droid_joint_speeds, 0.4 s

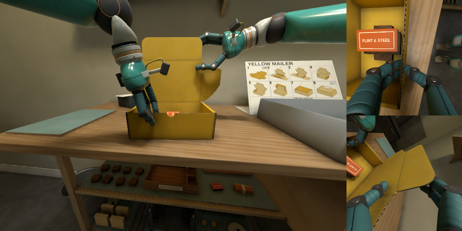R joints 85 57 -43 71 134 -54 -36, 666 -90 252, 27 92 -27, 46 12 88, 67, tips 0 -43 145, 12 42 147, -12 42 147. L joints 109 57 -85 108 -88 64 -107, 499 59 66, 14 -24 -96, -99 0 -15, 0, tips 0 7 145, 12 -10 147, -12 -10 146. Torso joints 430. Base. Head 0 17. Camera 196 0 170, 96 0 -30, 0 -100 0

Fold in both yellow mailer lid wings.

[-0.04, -0.01, 0.09, 0.02, -0.06, -0.04, -0.68, 0.46, 0.000, 0.000, 0.000, 0.000, 0.000, 0.000, 0.000, 0.000, 0.000, 0.01, 0.00, 0.00, 0.00, 0.00, 0.00, 0.00, 1.00, 0.000, -0.055, -0.038, 0.000, 0.044, -0.027, 0.000, 0.043, -0.026, -0.001, 0.000, 0.000, 0.000, 0.00, 0.00]
